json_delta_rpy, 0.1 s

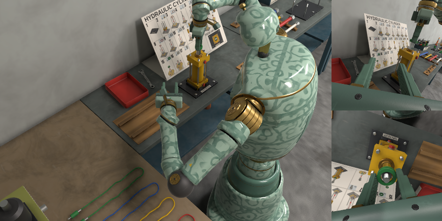R 405 -238 259, 0 0 -100, -11 99 0, 36. L 434 52 235, 35 -94 -3, -94 -35 0, 44. Base. Camera -29 1064 1271, 30 -61 -73, -92 -40 -4

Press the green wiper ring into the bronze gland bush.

{"right": {"grip": 0.00}}
